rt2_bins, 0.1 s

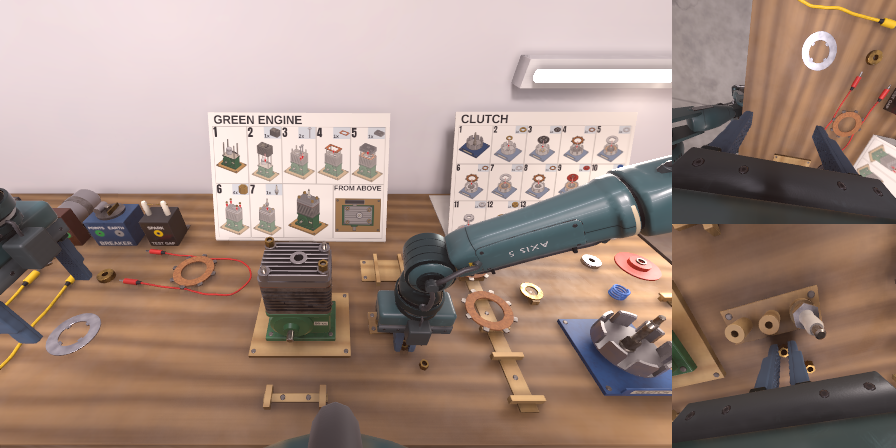R 379 -120 13, 1 0 -100, -3 -100 0, 12. L 346 361 185, 0 0 -100, 100 -1 0, 84. Base. Head 0 40. Camera 114 0 507, 77 0 -64, 0 -100 0

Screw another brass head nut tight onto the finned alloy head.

0 128 128 132 128 128 132 238 128 128 128 128 128 128 61 128 128 128 128 128
